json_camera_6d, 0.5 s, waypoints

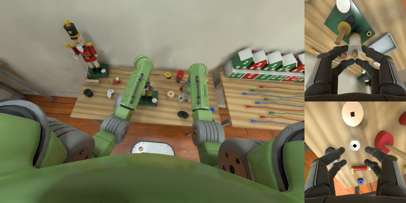R 231 -43 798, 0 43 90, 43 -81 39, 49, tips 19 -33 146, 18 32 147, -18 32 146, -18 -32 147. L -76 -96 765, -14 28 95, -76 59 -29, 28, tips 19 21 146, 18 -23 146, -18 -9 142, -18 7 143. Base. Camera 801, 0 -43 -90
{"right": {"position": [0.231, -0.043, 0.798], "rotation": [-0.901, -0.391, 0.189, 0.434, -0.814, 0.386], "gripper": 0.049, "thumb": [0.019, -0.033, 0.146], "index": [0.018, 0.032, 0.147], "middle": [-0.018, 0.032, 0.146], "ring": [-0.018, -0.032, 0.147]}, "left": {"position": [-0.076, -0.096, 0.765], "rotation": [0.639, 0.758, -0.131, -0.756, 0.587, -0.288], "gripper": 0.028, "thumb": [0.019, 0.021, 0.146], "index": [0.018, -0.023, 0.146], "middle": [-0.018, -0.009, 0.142], "ring": [-0.018, 0.007, 0.143]}, "base": [0.000, 0.000, 0.000]}

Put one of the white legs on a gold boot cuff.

{"right": {"position": [0.231, -0.031, 0.823], "rotation": [-0.901, -0.391, 0.187, 0.433, -0.815, 0.384], "gripper": 0.048, "thumb": [0.019, -0.031, 0.146], "index": [0.018, 0.031, 0.147], "middle": [-0.018, 0.031, 0.146], "ring": [-0.018, -0.031, 0.147]}, "left": {"position": [-0.076, -0.097, 0.764], "rotation": [0.638, 0.758, -0.131, -0.757, 0.587, -0.288], "gripper": 0.029, "thumb": [0.019, 0.022, 0.147], "index": [0.018, -0.024, 0.146], "middle": [-0.018, -0.009, 0.142], "ring": [-0.018, 0.009, 0.143]}, "base": [0.000, 0.000, 0.000]}
